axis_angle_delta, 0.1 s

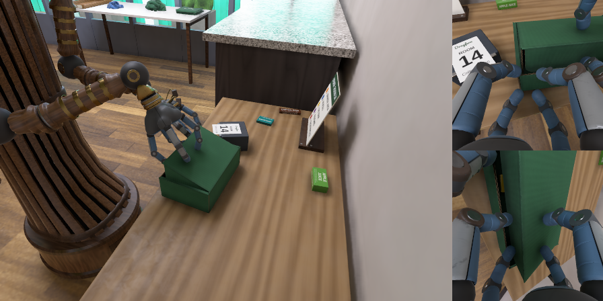R 709 -125 922, 52 -7 -85, 51 -78 38, 78, tips 0 -48 179, 49 1 179, 1 49 179, -49 1 179. L 672 30 879, 82 -21 -53, 18 -78 60, 39, tips 0 35 179, 35 6 179, 0 -24 176, -25 0 176. Base. Camera 1023 -759 1465, -20 77 -60, 96 28 3

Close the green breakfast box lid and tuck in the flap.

right position: -0.7 0.1 -0.2; rotation: 0.09 0.97 0.23 2.2; gripper: 7.2; thumb: 0.0 0.1 0.0; index: -0.5 -0.4 -0.1; middle: -0.4 -0.4 -0.1; ring: 0.4 0.2 -0.1
left position: -1.4 1.0 0.6; rotation: 0.88 -0.17 -0.44 4.5; gripper: 4.5; thumb: 0.0 0.1 0.0; index: 0.1 -0.2 0.0; middle: 0.0 -0.7 0.1; ring: -0.5 0.0 0.1
base: 0.0 0.0 0.0
